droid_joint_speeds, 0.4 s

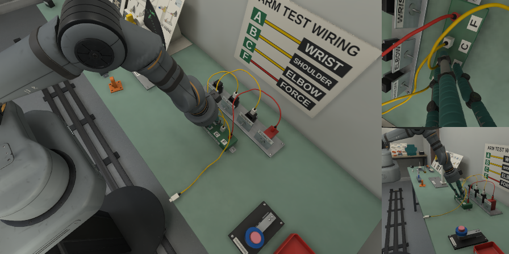R joints -89 117 63 88 57 14 -55, 559 -47 61, 43 -3 -90, -51 -83 -22, 28. Torso joints 813. Base. Camera 231 -270 706, 33 36 -87, 75 -67 1

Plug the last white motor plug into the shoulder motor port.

[0.04, -0.02, -0.24, 0.22, -0.09, 0.03, 0.05, 0.78, 0.000, 0.000, 0.000, 0.000]
